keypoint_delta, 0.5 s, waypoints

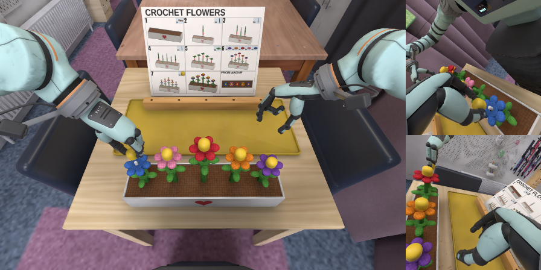R 152 320 262, -22 94 -26, -77 0 64, 25, tips 13 14 105, 13 65 106, 5 36 62. L -141 317 185, 0 100 1, -97 0 25, 9, tips 13 -25 104, 13 -54 105, 5 -38 54. Base. Head 0 40. Camera 1253, 0 81 58, 100 0 0

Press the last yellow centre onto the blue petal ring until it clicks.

R500500500t500500500i500500500m500500500 L498502498510501494493500498t501493498i501506498m500501501 B500500500
